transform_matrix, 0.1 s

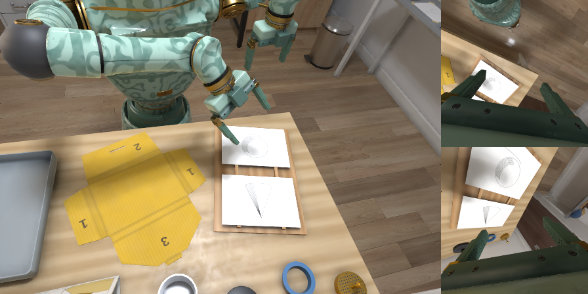R 536 104 974, 44 49 -75, -34 87 37, 110. L 360 252 995, 0 0 -100, 0 100 0, 110. Base. Camera 877 -203 1479, -48 33 -81, 43 90 11
right matrix: -0.830 -0.338 0.443 0.536 -0.091 0.867 0.490 0.104 -0.550 0.366 -0.751 0.974; gripper: 0.110
left matrix: -1.000 -0.001 -0.001 0.360 -0.001 1.000 0.000 0.252 0.001 0.000 -1.000 0.995; gripper: 0.110
base: 0.000 0.000 0.000

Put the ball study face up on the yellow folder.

right matrix: -0.933 -0.051 0.355 0.507 0.076 0.939 0.335 0.097 -0.351 0.340 -0.873 0.946
left matrix: -1.000 -0.001 0.000 0.360 -0.001 1.000 -0.001 0.252 0.000 -0.001 -1.000 0.995
